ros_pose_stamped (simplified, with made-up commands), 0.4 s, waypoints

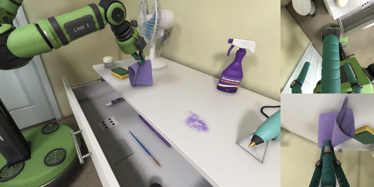R 566 -499 331, 60 18 -78, -79 33 -52, 4. L 451 -31 561, 0 0 -100, 0 -100 0, 102. Camera 239 -963 515, 49 70 -52, 83 -56 3
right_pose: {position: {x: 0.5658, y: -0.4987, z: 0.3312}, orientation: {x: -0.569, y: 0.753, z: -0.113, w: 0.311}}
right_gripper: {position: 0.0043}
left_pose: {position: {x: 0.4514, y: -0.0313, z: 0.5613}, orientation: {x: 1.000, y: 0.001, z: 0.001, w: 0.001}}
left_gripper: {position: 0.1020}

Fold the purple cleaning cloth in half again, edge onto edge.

right_pose: {position: {x: 0.5546, y: -0.5626, z: 0.2850}, orientation: {x: -0.564, y: 0.754, z: -0.106, w: 0.320}}
right_gripper: {position: 0.0005}
left_pose: {position: {x: 0.4516, y: -0.0304, z: 0.5613}, orientation: {x: 1.000, y: 0.001, z: 0.000, w: 0.001}}
